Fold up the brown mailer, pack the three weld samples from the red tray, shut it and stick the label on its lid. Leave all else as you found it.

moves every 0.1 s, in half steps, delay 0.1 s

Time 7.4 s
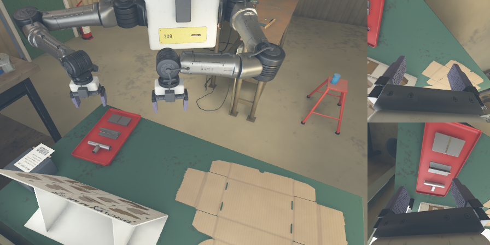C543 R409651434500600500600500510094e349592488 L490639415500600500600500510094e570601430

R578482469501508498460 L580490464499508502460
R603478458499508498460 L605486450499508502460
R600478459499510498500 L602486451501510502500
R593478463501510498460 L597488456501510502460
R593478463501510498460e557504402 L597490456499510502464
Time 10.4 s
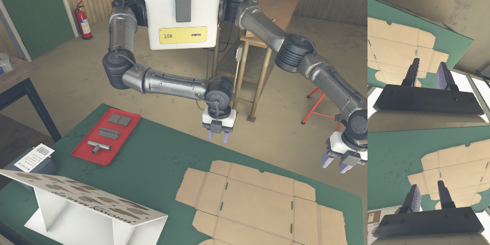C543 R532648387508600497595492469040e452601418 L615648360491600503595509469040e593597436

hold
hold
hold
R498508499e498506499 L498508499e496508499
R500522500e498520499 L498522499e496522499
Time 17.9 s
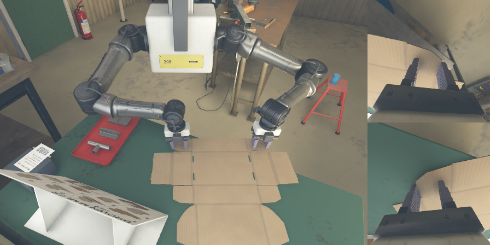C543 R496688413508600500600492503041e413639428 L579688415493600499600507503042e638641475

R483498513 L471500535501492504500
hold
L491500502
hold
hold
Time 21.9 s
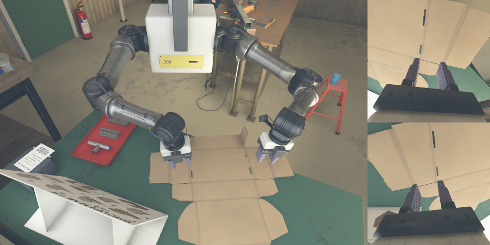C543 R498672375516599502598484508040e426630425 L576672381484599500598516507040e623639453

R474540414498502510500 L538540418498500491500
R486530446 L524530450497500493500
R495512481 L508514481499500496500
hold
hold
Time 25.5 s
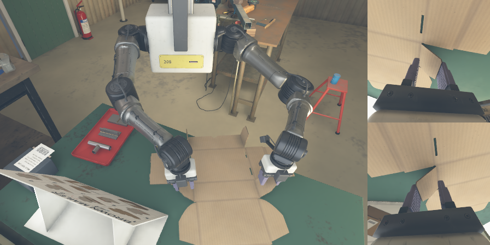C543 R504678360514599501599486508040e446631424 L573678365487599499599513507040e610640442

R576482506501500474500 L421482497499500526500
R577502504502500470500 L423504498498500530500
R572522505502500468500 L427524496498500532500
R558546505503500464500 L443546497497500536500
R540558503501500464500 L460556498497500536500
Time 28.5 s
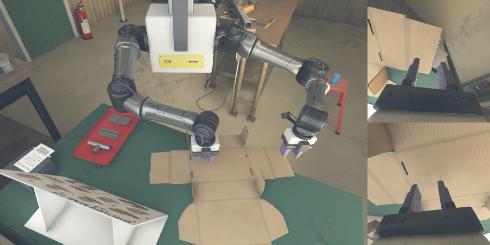C543 R520681389500600500600500507040e447632424 L601678395489599500599511507040e637638471

hold
R502526500 L500534500499500506500
R504552499 L498564498497500514500
R504558501 L500562500
R502542502 L496538499499500504500
R500522500 L482516497
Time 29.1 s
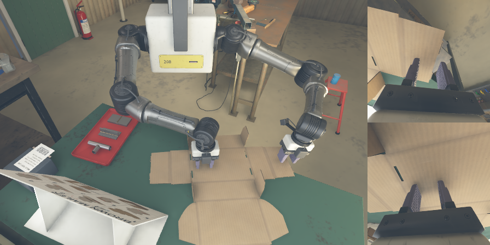C543 R521689389501600500600499507040e448636425 L601688395483599499598517507040e637641472

L470506498e494500489
R498522500 L477498502
L486492501
L486478501501502494500
L484464501502502488500
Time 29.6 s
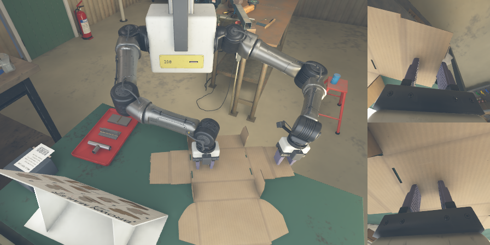C543 R521689389500600500600500507041e448636425 L598689394484599498598516508042e636641471

L480464500501500484500
L476472499501500482500
L476478499502502480500
L474480499501502482500
L464474499501500486500
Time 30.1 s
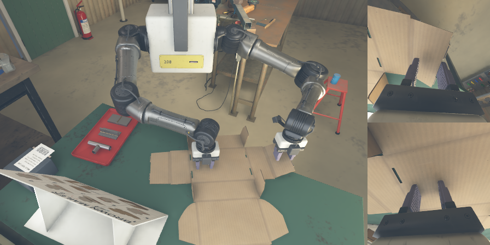C543 R521689389500600500600500507041e448637425 L596681394501600500600499507041e634639466

L464474499
L504496503500502510500
L550528505499502526500
L560556507498500530500
L534566504497500526500
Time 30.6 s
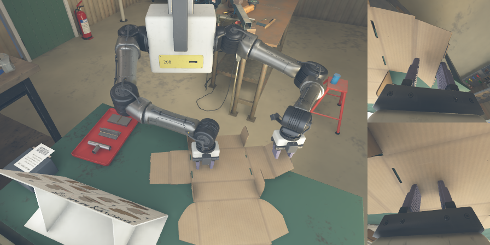C543 R521689389500600500600500507040e448637425 L596679394500600500600500507040e634638466

L494548501499500516500
L467518500
L465484500500500500500
L474462499
L465450500
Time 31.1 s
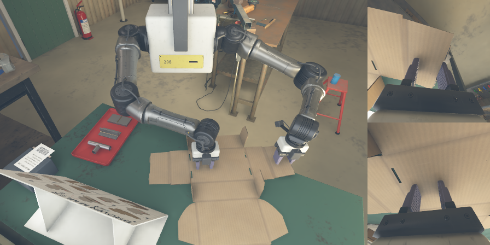C543 R521689388500600500600500507040e448637425 L597687394488599499599512507042e635642469

L451452499500500502504e490484478
R500522502500500500500 L437468498
L431486499500502502513
L441510499
L453522499500500502503
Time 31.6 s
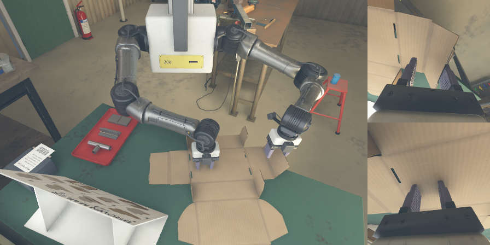C543 R521689388500600500600500507040e448637425 L585677393488599499599512507054e632639464

L455494500501500506500
L447454500500500510500
L435436498500500512500
L421444497500500512500
L411464497498500512500
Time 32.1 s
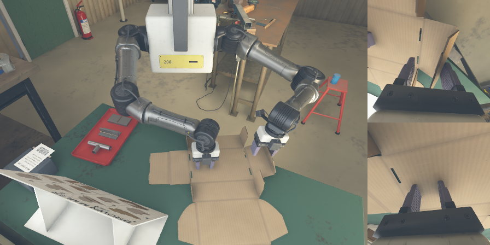C543 R521689388500600500600500507040e448637425 L572672392482598499598518507058e628640458

L413474498498502510504
L443454499500502500500e472480466
L478424500501500492500
L500418500501500486500
R500516502 L504442501501500482478e486452479
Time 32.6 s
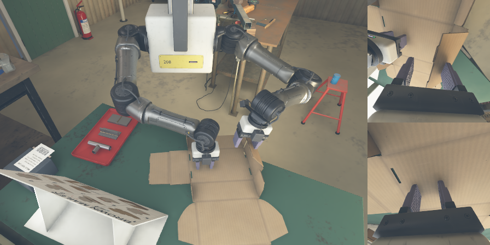C543 R521689388500600500600500507040e448637425 L556658391480598499598520507062e620636449

R500480502e496482497 L489500502502500480500
R493442503e487460493 L477556502502500480500
R472418499498500498500 L480594500501500484500
R444428496499500496500 L490604498500500490500
R421456495501500492500 L500606500
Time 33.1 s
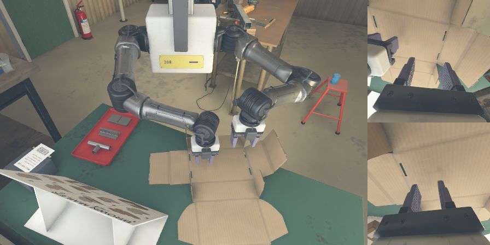C543 R519680389500600500600500507040e445630424 L553662391497600500600503507053e615634444

R407480497501500492500 L502600502501500496500
R399492495501500492500 L502564502
R399494495501500492500e399498518
R401502494501500492500
R401510494501500494500
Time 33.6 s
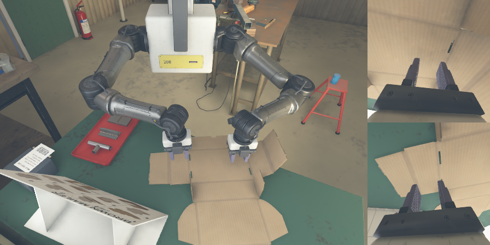C543 R495673387508600500599492507040e420629425 L553681391500600500600500507040e614642445

R403526494
R411532495
R445524498500500500500
R480510498
hold
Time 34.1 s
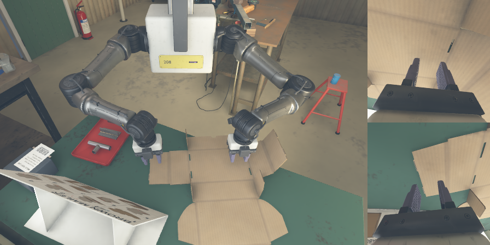C543 R473678386510599501599490507040e401632432 L553681391500600500600500507040e614642445

hold
L498502500
R494500501500502500500 L494502499 B500500502
R489500502 L489500496500502500500 B500500505
R483500505500504500500 L483500493500504500500 B500500508
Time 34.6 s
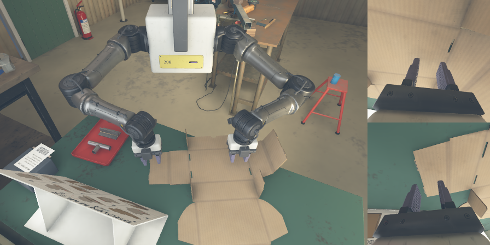C543 R472678385510599501599490507040e401632432 L553681391500600500600500507040e614642445

R478500506500504500500 L477500491500506500500 B500500512
R470500506500506500500e475492511 L473500491500506500500 B500500515
R466502507500508500500 L468500489500506500500 B500500517
R461500508500508500500 L462500485500508500500 B500500519
R459500509500508500500 L459502484500510500500 B500500521
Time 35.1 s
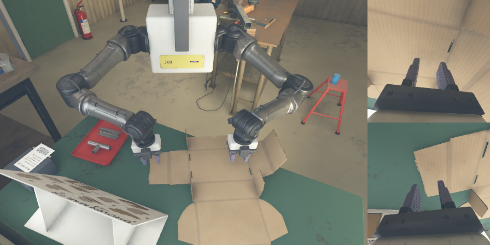C543 R472678385510599500599490507040e399631430 L553681391500600500600500507040e613642447

R457500508500510500500 L457500483498510500500e467494475 B500500523
R456500509500510500500 L457500484498508499500 B500500523
R457500511500508500500 L459500484500508500500 B500500523
R457500510500508500500 L459502485500508500500 B500500522
R460502508500508500500 L461500485500508500500 B500500521
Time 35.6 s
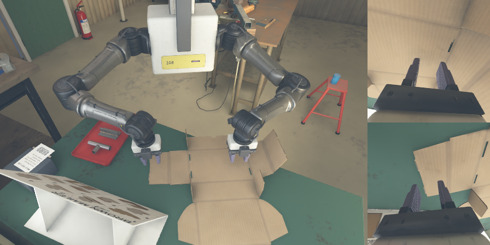C543 R473678385510599500599490507040e397632427 L553681391500600500600500507040e610642449

R463502509500508500500 L464500488500508500500 B500500519
R468500507500506500500 L468500488500508500500 B500500517
R473500505500506500500 L474500490500506500500 B500500514
R480500503 L480500492500504500500 B500500511
R486500503500502500500 L485500494 B500500508
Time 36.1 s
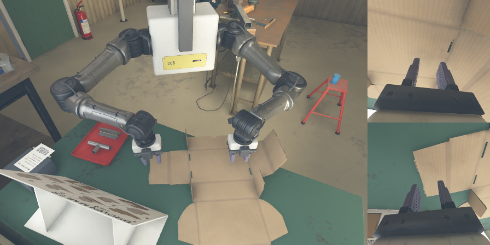C543 R473678385511599500599489507040e396632424 L553681391500600500600500507040e608642452

R492500503
L498500499
hold
hold
hold
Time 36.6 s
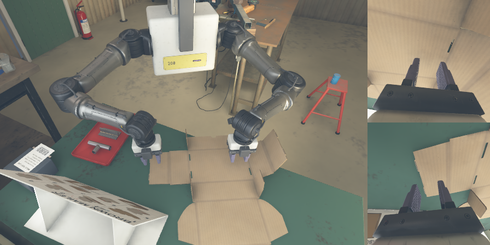C543 R473678386511599500599489508040e396632424 L553681391500600500600500507040e607642452

R497534497501500503500 L496528498
R496564494 L494552498
R497562497 L494558500
R504536500499500502500 L497542501
R518514499 L500524500
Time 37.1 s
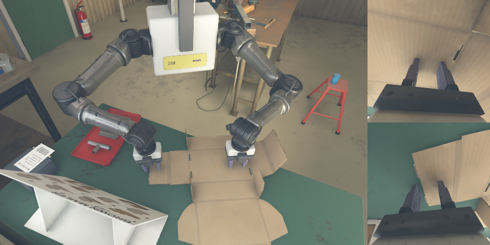C543 R472688385509600501599491507040e397636424 L552689391500600500600500507040e606646452

R528504501
R523498503
R518492503
R516478502500498504500
R518466503500498511500
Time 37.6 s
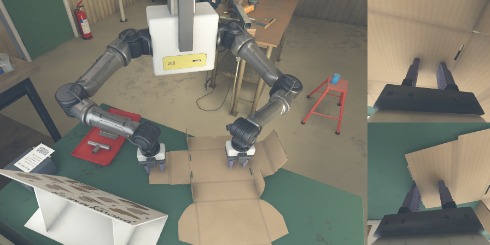C543 R475689384506600501600494507042e400637423 L553689390500600500600500507040e606646453

R526456504498500514500
R534454506498500514500
R545456506499498513500e547468476
R543468507
R500496504501500487500
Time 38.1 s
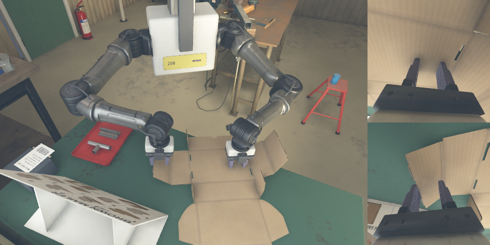C543 R480677385491600499599509507042e408630418 L553689390500600500600500507039e606646453

R452530500501500472500
R440560499502500468500 L498524504
R463568500502500475500
R505550504500500485500
R531518504
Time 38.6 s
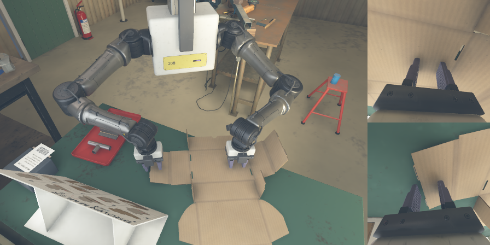C543 R473688384511599501599489507040e397636424 L553689390500600500600500507039e606646452

R533482505
R526460504e516478487
R536450506e522470483
R549452507501498498504e532480481
R562468507e544490477
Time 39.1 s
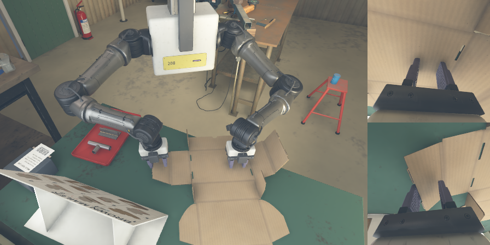C543 R480680385511599500599489507041e401634422 L553689390500600500600500507039e606646453

R564486507501500498514
R553508507
R545520506501500498513
R543494505500500494500
R550454506500500489500
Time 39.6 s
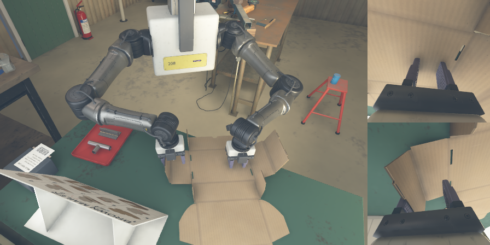C543 R494680386513599501599487508058e412634417 L553689390500600500600500507039e606647452

R564436507501500487500
R577444508501500487500
R586462508500498489500e563486483
R583474509499500491504e563484485
R554452505501500498500
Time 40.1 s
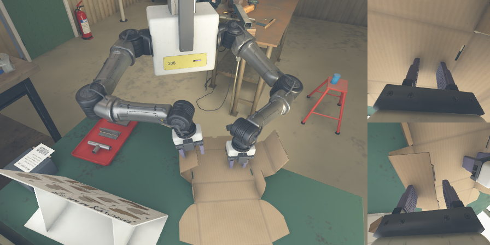C543 R512667387522598502597478508058e423630413 L553689390500600500600500507039e606646452

R520424504501500509500
R499416502498500514500
R495436502498498516534 L497516503
R500468496497484512500 L498478506
R508494490498470506500 L497438507500504500511
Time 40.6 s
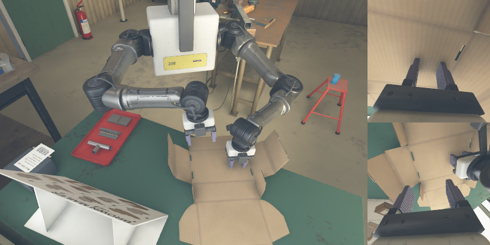C543 R517650388513599501599487509075e433619412 L553689390500600500600500507039e606647452

R514506486498464504500 L497418512498516499500
R520506484497464501500 L498430516498530499500e513460499
R520508484497464501500 L496456524499536497500e513470501
R517508485497464503500 L497474529499538497500
R516508487497464503500 L495484528499538497500
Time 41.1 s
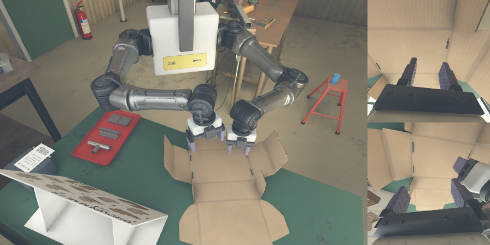C543 R521651384510599503591490541092e440619411 L552673395501600499599499486050e609639452

R517506485497464501500 L496486526498538499500
R517508485497462501500 L496488524498538499500
R517508485497464503500 L496488526501538498500
R517508485497464503500 L496488526501538498500
R516508483497464503500e530494502 L496490526499538497500
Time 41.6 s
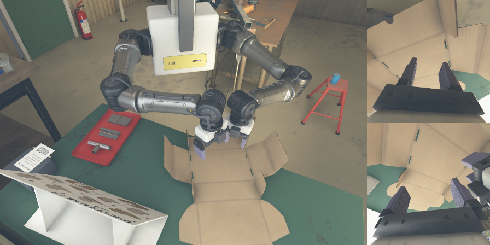C543 R526653380507600503572493569092e448619411 L550669402502600497588497453050e612637454

R517506485497464501500e525490502 L496490526498538499500
R517506485497464501500e530494502 L496488526498538499500
R517508485497464503500 L494488526499538497500
R517510485497464503500 L494490526499538497500
R517506485497462503500 L496488526498538499500
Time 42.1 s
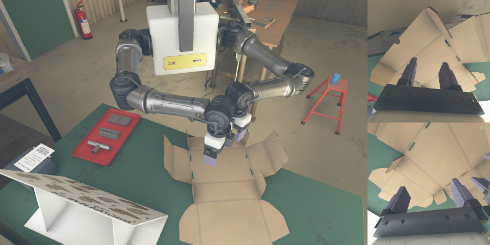C543 R530655376504600503546496589092e455618412 L549666409502600495566495425050e615635456

R518510484497462501500 L496490526498538499500
R518512484497464501500 L496490526499538497500
R517516485497464503500 L494492526499538497500
R515522485497464503500 L493496527501538498500
R517530485497464501500 L490500528500538500500
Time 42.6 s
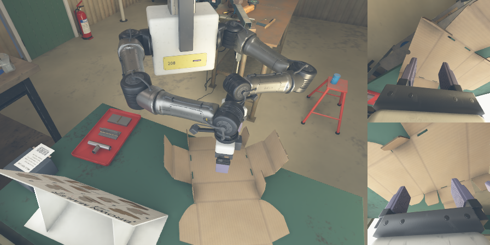C543 R535658372501600501513499599092e463619414 L547664416502600493536492407050e617633457

R514552486497470501500 L488514530498538499500
R513576490497478501500 L483532530499536497500
R506596496499488502500 L477562525501524498500e494526500
R503596499e508546508 L472580516502510501500
R498562499e503528503 L481560509
